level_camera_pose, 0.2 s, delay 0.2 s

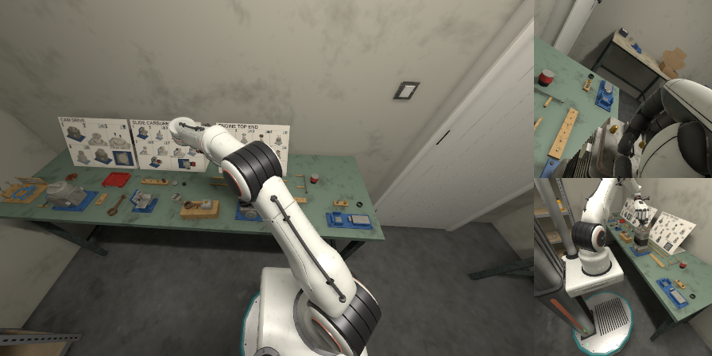R -101 592 519, 25 97 -6, 94 -26 -22, 0, tips 23 52 155, 27 78 157, 9 64 89, -15 61 79, -31 59 72. Base. Head 3 49. Camera 1634, 0 76 65, 100 0 0
R475648380525597494594474478000t500500500i500500500m500500500r500500500l500500500 B500500500 E500500

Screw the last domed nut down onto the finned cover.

R475648380514599500599486506005t501495500i499507500m500498509r500498506l500498505
